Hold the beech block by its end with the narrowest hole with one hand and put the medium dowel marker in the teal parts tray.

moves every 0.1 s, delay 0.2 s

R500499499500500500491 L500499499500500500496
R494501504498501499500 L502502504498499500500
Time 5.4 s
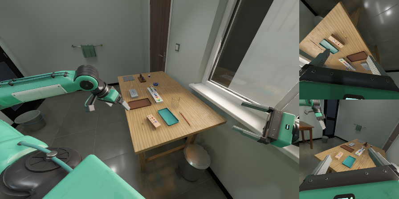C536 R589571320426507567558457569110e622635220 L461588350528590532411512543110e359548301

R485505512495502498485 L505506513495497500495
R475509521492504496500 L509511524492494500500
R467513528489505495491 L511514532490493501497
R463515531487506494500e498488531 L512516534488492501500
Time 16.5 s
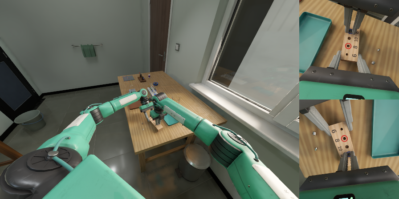C536 R516642369500600500589500546005e571587293 L506648382535574443415500447045e420603348

R500494499
hold
R500498498
hold
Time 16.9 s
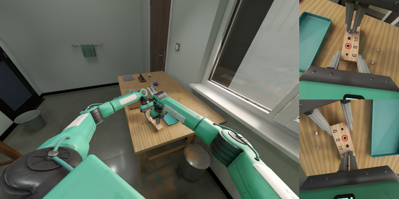C536 R516640369500600500589500546005e571586293 L506648382536574443415500447045e420603348

R500499498500500500515
hold
hold
R501499499
hold
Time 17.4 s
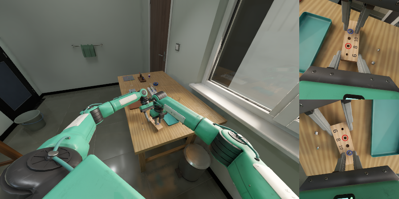C536 R516640369500600500589500546020e571586293 L506648382536574443415500447045e420603348

R501500499
R501502498
R501503498
R501502498
R500502499
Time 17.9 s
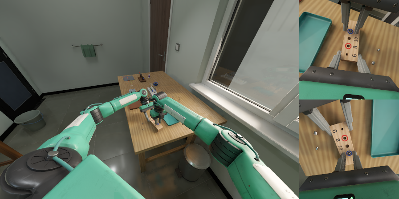C536 R516641369500600500589500546020e571587293 L506648382536574443415500447045e420603348

R500502499
R500502498
R501501498
R500499498
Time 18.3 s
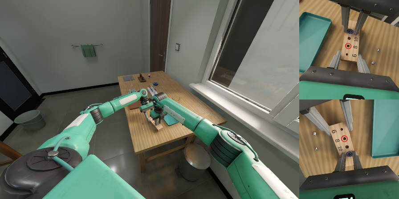C536 R516643369500600500589500546020e571587293 L506648382536574443415500447045e420603348

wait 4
R501499499
hold
hold
R500501498
hold
hold
R500501498
R499501497500500500488
hold
hold
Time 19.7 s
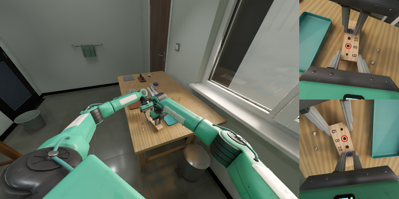C536 R516643369500600500589500546020e571587293 L506648382535574443415500447045e420603348

hold
hold
R499501498500500500497
hold
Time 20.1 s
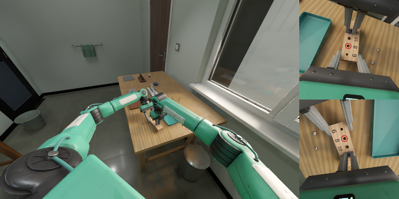C536 R516643369500600501589500546009e571587293 L506648382535574443415500448045e420603348

R500501499
R501501499
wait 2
R501500499
R501498499
R501496499
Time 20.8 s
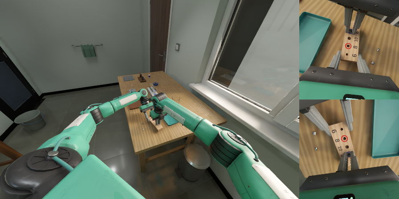C536 R516643369500600500589500546009e571587293 L506648382535574442415500448045e420603348

R500494498
R500492498
R500491498
R501493499
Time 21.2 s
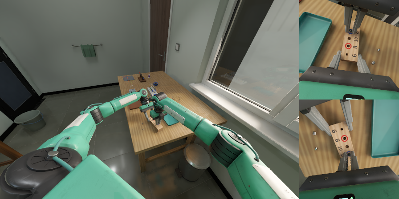C536 R516642369500600500589500546009e571587293 L506648382536574443415500447045e420603348

hold
hold
R500499498
hold
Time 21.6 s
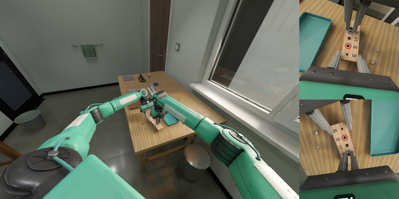C536 R516640369500600500589500546009e571586293 L506648382536574443415500447045e420603348

R502496500502502501500
R505493502504504501500
R512491507507506502500
R519492511510509503500
R528495517512511504500
